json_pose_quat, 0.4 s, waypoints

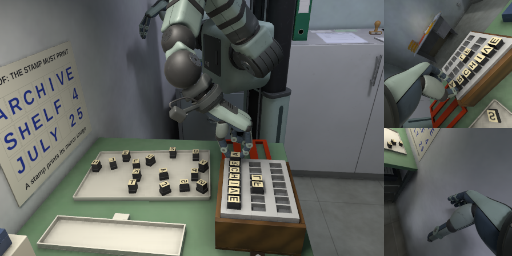R 283 -139 250, 0 0 -100, 100 0 0, 81, tips 13 -10 103, 18 89 104, 3 90 105, -11 90 102. L 299 477 101, -3 0 -100, 85 -52 -3, 6, tips 13 -26 104, 13 -53 105, 6 -37 53, -8 -36 47. Base. Camera 547 906 425, -30 -83 -47, -93 37 -5
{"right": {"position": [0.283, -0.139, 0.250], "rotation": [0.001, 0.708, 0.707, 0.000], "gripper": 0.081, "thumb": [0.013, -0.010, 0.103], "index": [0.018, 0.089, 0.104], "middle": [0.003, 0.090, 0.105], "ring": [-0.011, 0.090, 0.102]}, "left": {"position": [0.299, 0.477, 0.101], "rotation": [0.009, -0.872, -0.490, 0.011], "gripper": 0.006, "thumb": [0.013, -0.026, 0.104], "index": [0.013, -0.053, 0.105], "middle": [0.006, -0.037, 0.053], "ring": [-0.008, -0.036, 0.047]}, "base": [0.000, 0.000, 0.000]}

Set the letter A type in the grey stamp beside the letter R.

{"right": {"position": [0.282, -0.139, 0.251], "rotation": [0.000, 0.707, 0.707, 0.000]}, "left": {"position": [0.299, 0.477, 0.105], "rotation": [0.007, -0.869, -0.495, 0.007], "gripper": 0.000, "thumb": [0.013, -0.036, 0.101], "index": [0.014, -0.045, 0.102], "ring": [-0.008, -0.035, 0.047]}, "base": [-0.001, 0.000, 0.000]}
